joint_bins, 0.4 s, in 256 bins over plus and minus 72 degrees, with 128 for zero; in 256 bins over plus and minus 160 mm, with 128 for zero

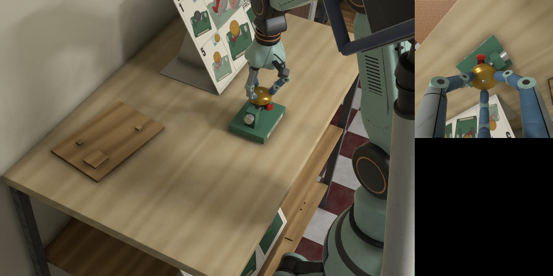R joints 34 3 119 8 48 -56, 306 -211 112, 0 -1 -100, 96 29 0, 40, tips 0 -27 146, 25 15 146, -23 14 146. Torso joints 161. Base. Camera 2 884 1031, 27 -67 -70, -92 -40 3

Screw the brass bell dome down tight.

129 127 129 129 127 218 45 128 129 128 127 127 127 129 128 127 128 128 128 128
